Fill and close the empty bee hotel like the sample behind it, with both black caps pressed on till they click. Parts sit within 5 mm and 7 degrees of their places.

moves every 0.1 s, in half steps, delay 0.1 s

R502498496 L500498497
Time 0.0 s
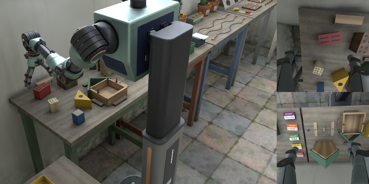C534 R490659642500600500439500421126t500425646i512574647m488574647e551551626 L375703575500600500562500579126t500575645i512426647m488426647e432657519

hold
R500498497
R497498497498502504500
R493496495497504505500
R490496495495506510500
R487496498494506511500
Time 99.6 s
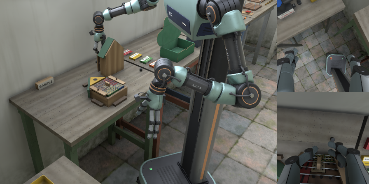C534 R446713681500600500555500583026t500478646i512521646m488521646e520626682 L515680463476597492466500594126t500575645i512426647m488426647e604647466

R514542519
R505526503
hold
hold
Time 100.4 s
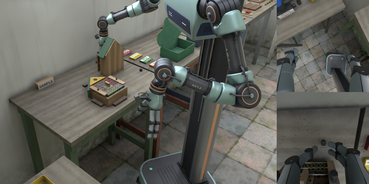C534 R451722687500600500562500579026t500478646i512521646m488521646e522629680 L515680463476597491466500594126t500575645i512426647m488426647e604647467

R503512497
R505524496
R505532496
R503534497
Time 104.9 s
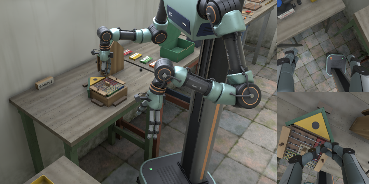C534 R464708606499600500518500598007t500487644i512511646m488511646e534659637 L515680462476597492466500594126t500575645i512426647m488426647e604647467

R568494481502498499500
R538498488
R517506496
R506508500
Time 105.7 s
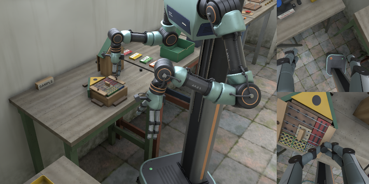C534 R476708602500600501516499599007t500487644i512511646m488511646e549660632 L514680462476597492466500594126t500575645i512426647m488426647e604647467

hold
hold
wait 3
R500498503
hold
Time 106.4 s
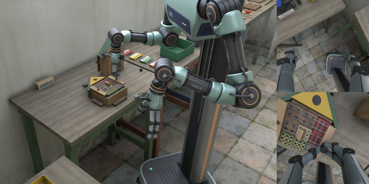C534 R476708602500600501516499599007t500487644i512511646m488511646e549660632 L515680462476597492466500594126t500575645i512426647m488426647e604647467

hold
hold
R503500503503498500500
R501502504506498500500
R501504504504500499500
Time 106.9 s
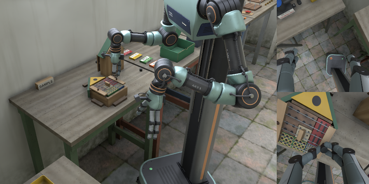C534 R476708603500600501516499599007t500487644i512511646m488511646e549660632 L514680462476597492466500594126t500575645i512426647m488426647e604647467

R501504502
R501504502
R501506502
R503510503
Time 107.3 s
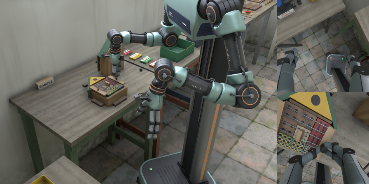C534 R476710603500600503516497599007t500487644i512511646m488511646e549660630 L515680462476597492466500594126t500575645i512426647m488426647e604647467

R503512503
R503510500
R503510500i500486493m500485493
Rt500518492i500485493m500484493
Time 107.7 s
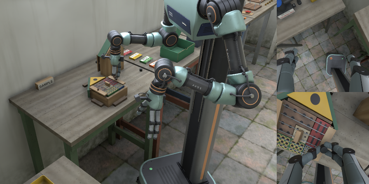C534 R476711603500600503516497599006t500487644i512511645m488511645e549660630 L515680462476597492466500594126t500575645i512426647m488426647e604647467

R503508503i500484493m500483493
Rt500520490i500483492m500483492
hold
hold
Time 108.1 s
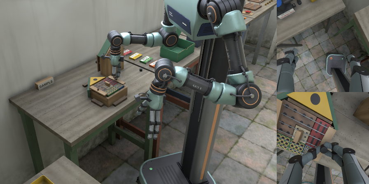C534 R476711603500600503516497599006t500487644i512510645m488510645e549660630 L515680462476597492466500594126t500575645i512426647m488426647e604647467

R501504502i500484493m500483493
R501500502
R500500500
hold
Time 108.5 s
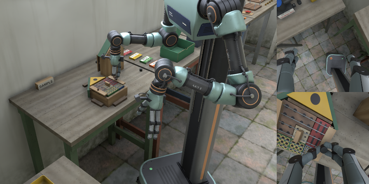C534 R476711603500600503516497599006t500487644i512510645m488511645e549660630 L515680462476597492466500594126t500575645i512426647m488426647e604647467

R501500502
hold
hold
R501502502
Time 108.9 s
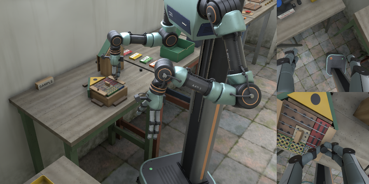C534 R476711603500600503516497599006t500487644i512511645m488511645e549660630 L515680462476597492466500594126t500575645i512426647m488426647e604647467

hold
R498504501
R497504503
R498504504
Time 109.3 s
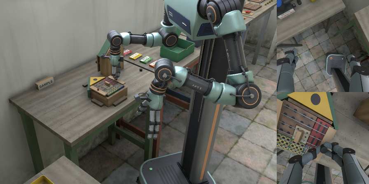C534 R475711603500600503516497599006t500487644i512511645m488511645e549660630 L515680462476597492466500594126t500575645i512426647m488426647e604647467

R504504505
R505504503t500519491m500484493
R506504500
R504504499
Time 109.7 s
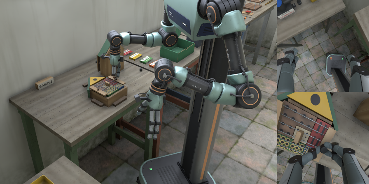C534 R475711603500600503516497599006t500487644i512510645m488510645e549660630 L515680462476597492466500594126t500575645i512426647m488426647e604647467

R502504499
R498504501
R498504504
R501504504
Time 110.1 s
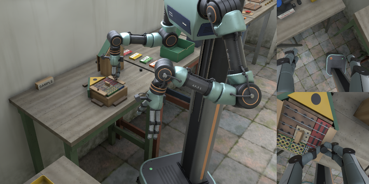C534 R475711602500600503516497599006t500487644i512510645m488510645e549661630 L515680462476597492466500594126t500575645i512426647m488426647e604647467

hold
hold
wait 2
R503502503
R503498503
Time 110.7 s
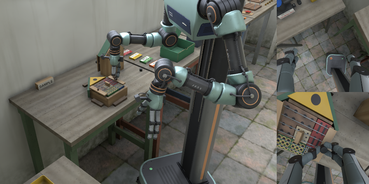C534 R475711602500600503516497599006t500487644i512510645m488510645e548660630 L515680462476597492466500594126t500575645i512426647m488426647e604647467

R503500503
R503500503
R504498502
R504500502
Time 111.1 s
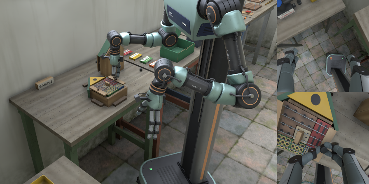C534 R475711603500600503516497599006t500487644i512510645m488511645e549660630 L515680462476597492466500594126t500575645i512426647m488426647e604647467

R501502502
R501504502
R501504502i500485494
R500504500
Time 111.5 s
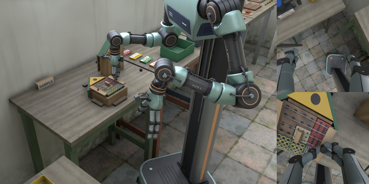C534 R475711603500600503516497599006t500487644i512510645m488511645e549660630 L515680462476597492466500594126t500575645i512426647m488426647e604647467

hold
R502502499
R499502498t500518492i500485493
R497500500t500517492m500485493
